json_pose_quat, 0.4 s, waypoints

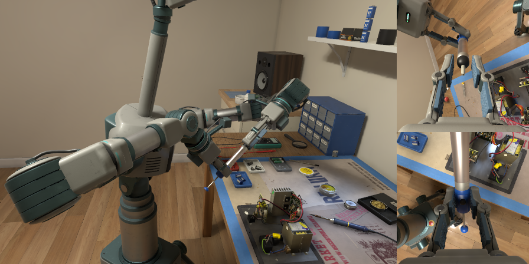R 405 -59 993, 31 56 -77, 87 -49 0, 20. L 449 20 1061, -39 -67 -64, -7 71 -70, 27. Base. Camera 666 -697 1394, -44 81 -38, 87 49 3
{"right": {"position": [0.405, -0.059, 0.993], "rotation": [0.174, -0.813, -0.473, -0.294], "gripper": 0.020}, "left": {"position": [0.449, 0.020, 1.061], "rotation": [0.196, -0.042, -0.904, 0.378], "gripper": 0.027}, "base": [0.000, 0.000, 0.000]}

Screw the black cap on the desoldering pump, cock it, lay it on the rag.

{"right": {"position": [0.404, -0.059, 0.993], "gripper": 0.000}, "left": {"position": [0.450, 0.019, 1.061], "rotation": [0.199, -0.036, -0.904, 0.376], "gripper": 0.016}}
